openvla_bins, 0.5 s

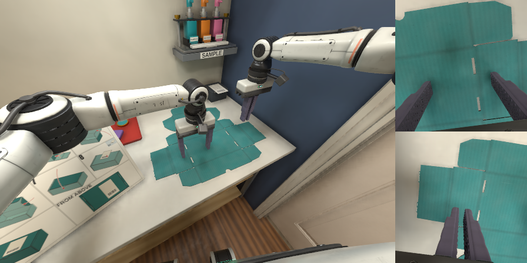R 206 -62 574, 0 72 69, -92 28 -29, 9. L -8 76 547, 0 71 70, -92 28 -29, 100. Base. Head -9 45. Camera 468, 0 -71 -70

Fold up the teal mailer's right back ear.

126 127 198 129 128 128 0 128 139 140 128 128 128 199 128 128 128 128 128
